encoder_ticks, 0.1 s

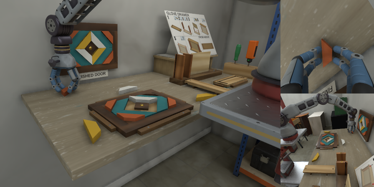R joints -21 71 53 0 55 -21, 935 274 24, 1 0 -100, 73 68 1, 30, tips 18 -22 147, 18 24 147, -18 24 147, -18 -24 146. Torso joints 492. Camera 158 526 287, 71 -62 -34, -64 -76 4
1803,2855,2655,2046,2677,1804,30,18,-22,147,18,24,147,-18,24,147,-18,-24,146,492

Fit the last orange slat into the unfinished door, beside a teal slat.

1803,2855,2655,2046,2678,1804,21,18,-16,147,18,19,147,-18,19,147,-18,-19,146,492
